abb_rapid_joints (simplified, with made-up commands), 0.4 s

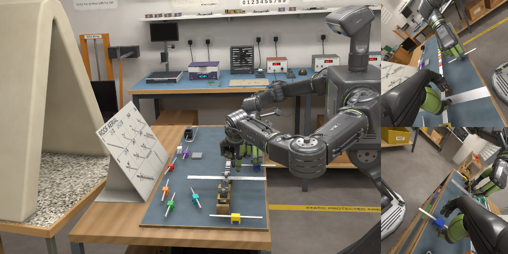R joints 66 44 -78 117 87 -59 -23, 364 -48 53, -1 0 -100, -1 100 0, 32, tips 15 23 124, 24 71 125, 7 71 126, -10 40 61, -22 40 55. L joints 75 53 -76 110 96 -61 -24, 434 128 105, -1 0 -100, -23 97 0, 25, tips 14 -27 124, 24 -67 125, 6 -67 125, -10 -40 66, -21 -39 60. Torso joints 411. Base. Camera 378 1431 683, 15 -94 -31, -99 -14 -5
T_ROB_R: MoveAbsJ [66.4,43.7,-77.8,116.9,86.8,-58.8,-22.9], v10, fine, tool0;
T_ROB_R: g_MoveTo 32.3;
T_ROB_R: Set_thumb [15.1,23.3,124.0];
T_ROB_R: Set_index [24.0,70.6,125.4];
T_ROB_R: Set_middle [6.8,70.6,125.6];
T_ROB_R: Set_ring [-9.8,40.4,61.4];
T_ROB_R: Set_little [-21.7,39.9,55.3];
T_ROB_L: MoveAbsJ [74.6,52.8,-75.5,109.6,96.5,-61.1,-24.3], v10, fine, tool0;
T_ROB_L: g_MoveTo 24.9;
T_ROB_L: Set_thumb [14.4,-26.8,124.3];
T_ROB_L: Set_index [23.7,-66.8,125.2];
T_ROB_L: Set_middle [6.1,-66.8,125.5];
T_ROB_L: Set_ring [-10.3,-40.3,65.7];
T_ROB_L: Set_little [-21.3,-38.9,59.8];
Set_torso [410.9];
Set_base [0.0,0.0,0.0];

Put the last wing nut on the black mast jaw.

T_ROB_R: MoveAbsJ [67.1,58.5,-72.3,125.0,96.9,-61.9,-29.9], v300, fine, tool0;
T_ROB_R: g_MoveTo 32.8;
T_ROB_R: Set_thumb [15.0,23.5,124.0];
T_ROB_R: Set_index [24.1,70.9,125.5];
T_ROB_R: Set_middle [6.7,70.8,125.6];
T_ROB_R: Set_ring [-9.8,40.1,64.0];
T_ROB_R: Set_little [-21.3,39.5,59.5];
T_ROB_L: MoveAbsJ [74.6,38.2,-79.3,114.4,79.0,-58.7,1.6], v300, fine, tool0;
T_ROB_L: Set_thumb [14.6,-26.8,124.2];
T_ROB_L: Set_ring [-10.3,-40.2,65.8];
T_ROB_L: Set_little [-21.2,-39.0,59.4];
